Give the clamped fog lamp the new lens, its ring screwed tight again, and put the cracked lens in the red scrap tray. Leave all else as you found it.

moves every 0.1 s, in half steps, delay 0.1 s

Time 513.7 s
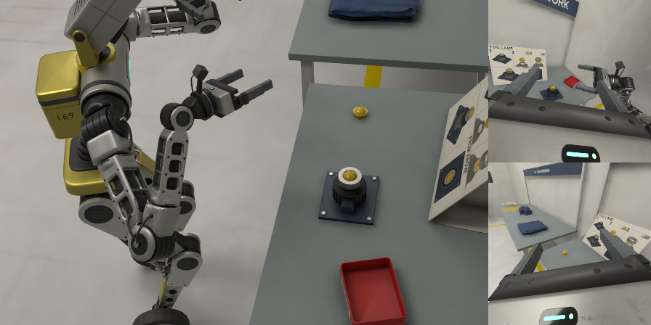C547 R481739540580507560559470425110e416787461 L463717582564507423423497436110e441775659

hold
B504500496
B514500486
B528499473
R506502499 B541499461
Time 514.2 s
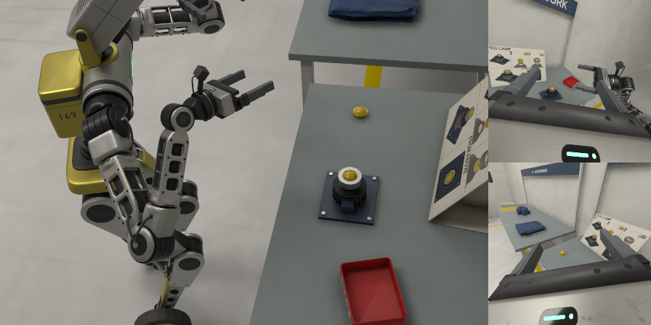C547 R483739537582507557557470423110e417787461 L466717580562507422422497438110e444775658

B551498451
B558497444
R501502498 L502500497 B562496440
B561497440
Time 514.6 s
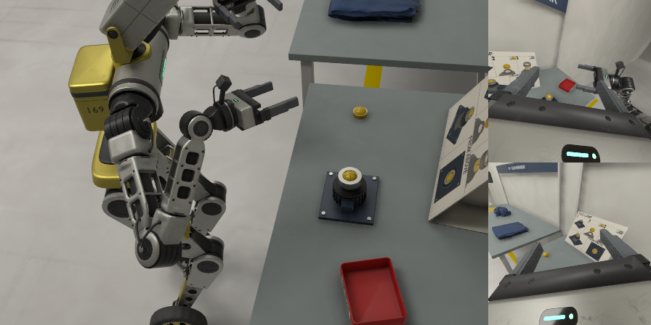C547 R501739519590507542542470414110e422788455 L492717564547507412412497452110e486775644

B557497444
R497498501 B551497451
B542498460
L497500501 B529499471
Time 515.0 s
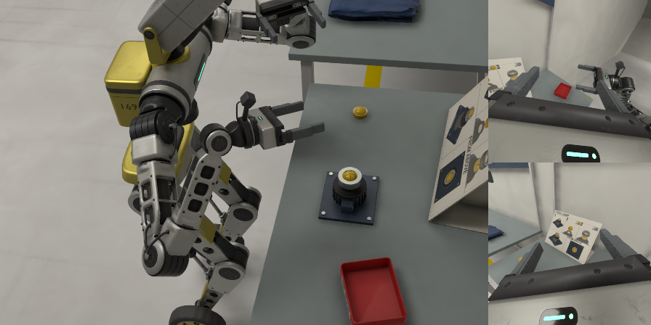C547 R514740500596507528529470409110e426788450 L512718546533507406406497466110e517775626

B515500484
R497498505 L495498504
R498498503
hold
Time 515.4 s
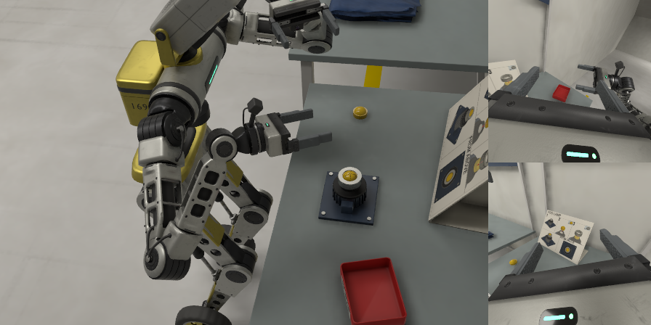C547 R516739497596507526527470408110e426788449 L515717543531507405405497469110e523775623

hold
hold
hold
hold
R505514484503508509500 L507524490513504501476
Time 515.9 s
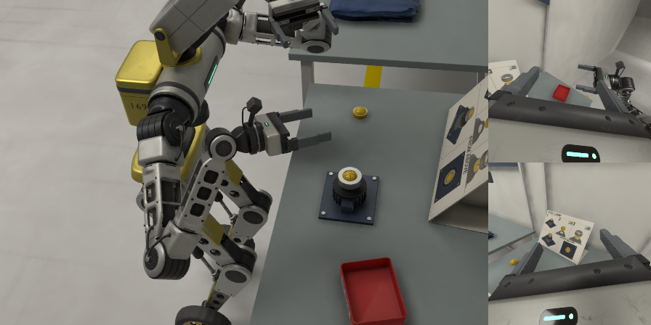C547 R515739497596507526526470408110e426787449 L515717543531507405405497469110e522775623

R509528468509518520500 L512550477528506501500
R512534460511522524500 L516562472534508503500
R512536460511522524500 L515566469537510502500
R509536460511522526500 L517568470538510503500
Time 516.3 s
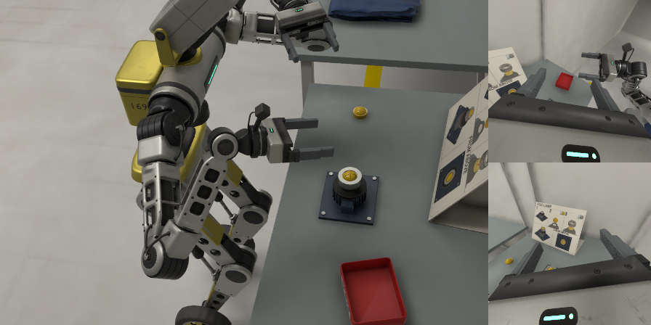C547 R517745491597519514518479404110e426785448 L517728538526526407404501473086e523774623

R506536461511524526500 L516568472538510503500
R505536463510524525500 L517566473538510503500
R502536463511524524500 L517566473537510502500
R500536464513524525500 L516566475537510502500
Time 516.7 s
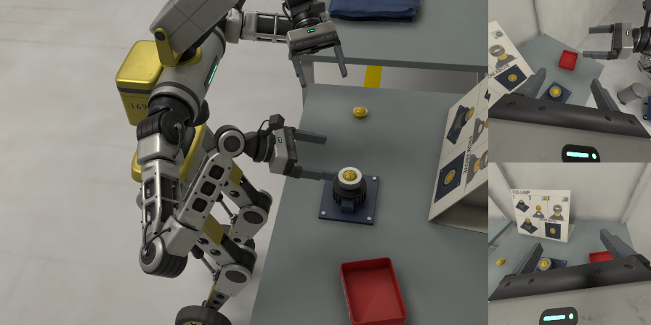C547 R519754482592539498502491400110e426778445 L522744531517555418402506483086e524770620

R496536466511522526500 L516566475538508503500e500484467
R493536467510522525500 L516564475538508503500
R493538467510522525460 L516564475537510502500
R489538469511522526460 L517564478537510502500
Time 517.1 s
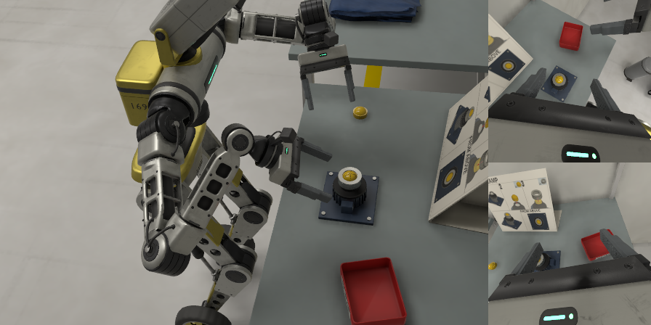C547 R518762474582556487486498401108e429775445 L525759526511576436401507492086e523766613

R485538471513522525460 L517562478537508502500
R482538472511522524485 L518562476537508502500
R482538472510524525500 L518562476538510503500
R481538474511524526500 L517562478538510503500e487470451
